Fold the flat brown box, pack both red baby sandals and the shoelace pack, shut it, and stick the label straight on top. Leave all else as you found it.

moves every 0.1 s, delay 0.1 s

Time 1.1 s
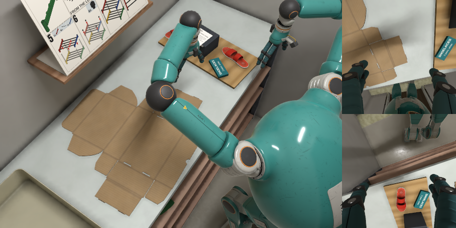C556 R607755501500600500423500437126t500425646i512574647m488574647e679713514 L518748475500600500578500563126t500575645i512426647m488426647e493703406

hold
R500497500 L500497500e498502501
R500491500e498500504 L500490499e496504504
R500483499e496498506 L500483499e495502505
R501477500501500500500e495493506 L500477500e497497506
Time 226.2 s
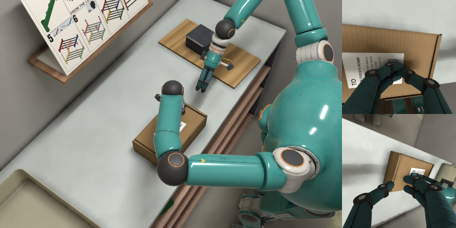C556 R530756459468585457480450416019t500481645i512517646m488517646e602672524 L507775434508598518558481579000t500506642i512499644m488500644e502709349

hold
Rt500491500i500509500m500509500 L500504500t500506501i500492503m500491503
Rt500483500i500517500m500517500 L500500500t500517503i500480505m500479505
Ri500516500 L499493499t500529503i500470504m500469504
L499484498t500528502i500467503m500467503
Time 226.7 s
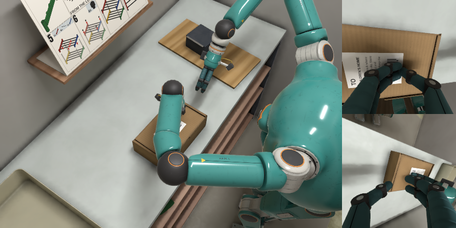C556 R530756459468585457480450416032t500474646i512523647m488524646e602672524 L508775434508598518558481579000t500512643i512496645m488496645e502709349

L495480491t500518501i500472500m500472500
Rt500499500 L487481477i500487499m500487499
L481485464t500501500i500496499m500496499
L477488457i500501499m500501499e508493461
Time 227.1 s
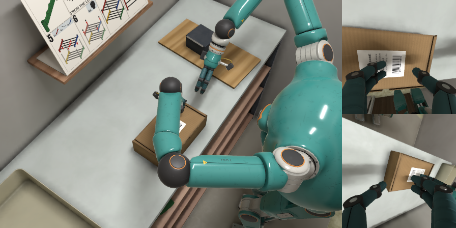C556 R530756459468585457480450416052t500464645i512534647m488534646e602672524 L505768429508598517558481579058t500538645i512463648m488463647e503706344

L475489454t500499500i500502500m500502500e511492460
L475489454t500499500i500502500m500502500
L475488454t500499500
L475491454499500499500
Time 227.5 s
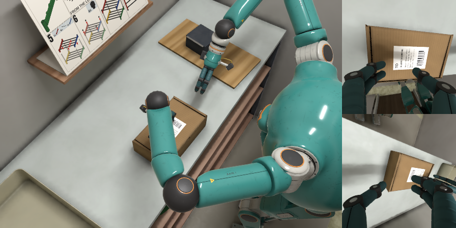C556 R530755459468585457480450416053t500464645i512534647m488534646e602672524 L494762410508598518558481579057t500537645i512464647m488464647e508703327

L476489455
L477489457t500498500i500501499m500501499
L481491465
L487494476m500501500
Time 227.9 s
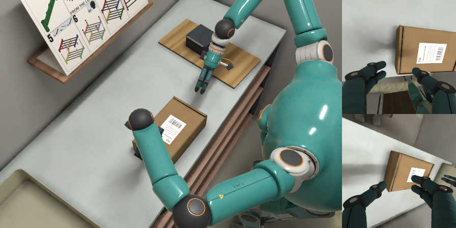C556 R530756459468585457480450416053t500464645i512534647m488534646e602672524 L484757391509598518558481579055t500537645i512465647m488465647e514702314

L493497487
hold
hold
hold
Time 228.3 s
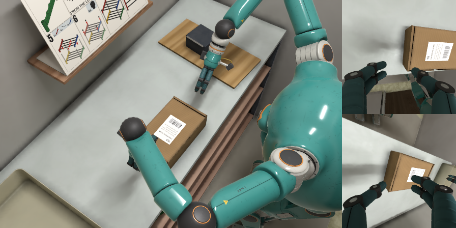C556 R530756459468585457480450416053t500464645i512534647m488534646e602672524 L480756384508598517558481579053t500535645i512466646m488465647e516702311

hold
hold
R501500499
hold
hold
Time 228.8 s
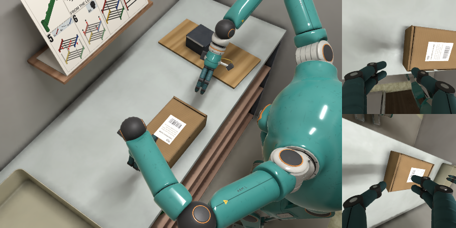C556 R530756459468585457480450416053t500464645i512534647m488534646e602672524 L480756384508598517558481579053t500535645i512466646m488466647e516702311

hold
hold
hold
hold
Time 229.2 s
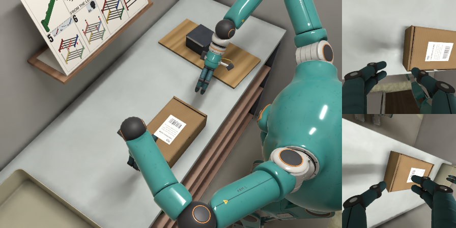C556 R530756459468585457480450416053t500464645i512534647m488534646e602672524 L480756384508598517558481579053t500535645i512466646m488466647e516702311

hold
hold
hold
hold
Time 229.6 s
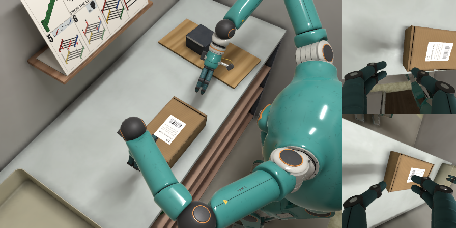C556 R530756459468585457480450416053t500464645i512534647m488534646e602672524 L480756384508598517558481579053t500535645i512466646m488466647e516702311

done
